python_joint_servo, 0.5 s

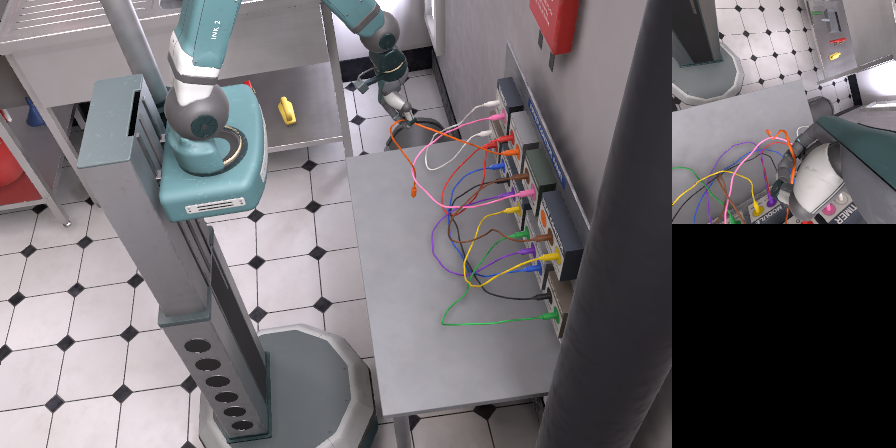R joints -17 19 129 21 -101, 455 81 379, 42 -49 -76, -25 74 -62, 0, tips 17 41 107, 19 51 108, 7 45 63. Torso joints 900. Camera 326 -975 1359, -4 64 -76, 99 -9 -13
arm.servo_j([-0.291, 0.330, 2.256, 0.358, -1.754])
arm.gripper.move(0.000)
arm.move_thumb(0.017, 0.041, 0.107)
arm.move_index(0.019, 0.051, 0.108)
arm.move_middle(0.007, 0.045, 0.063)
torso.move(0.900)

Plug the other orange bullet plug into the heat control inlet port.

arm.servo_j([-0.332, 0.221, 2.318, 0.493, -1.749])
arm.move_thumb(0.018, 0.047, 0.104)
arm.move_index(0.020, 0.045, 0.105)
